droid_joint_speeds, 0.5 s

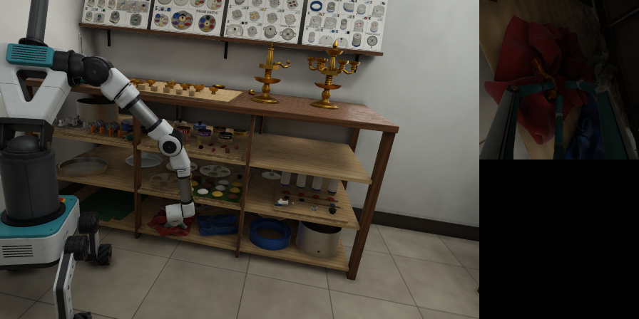R joints 29 51 -78 42 -100 -43 -108, 413 -526 84, 74 -9 -66, 23 -90 37, 25, tips 0 -19 200, 16 9 199, -16 9 199. Torso joints 26. Base. Camera -1095 -475 1016, 92 -23 -33, -21 -97 10

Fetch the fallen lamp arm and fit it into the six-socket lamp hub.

[0.02, -0.01, -0.01, -0.02, -0.02, 0.04, 0.03, 0.86, 0.000, 0.000, 0.000, 0.000, 0.000, 0.000, 0.000, 0.000, 0.000, 0.000, 0.000, 0.000, 0.000]
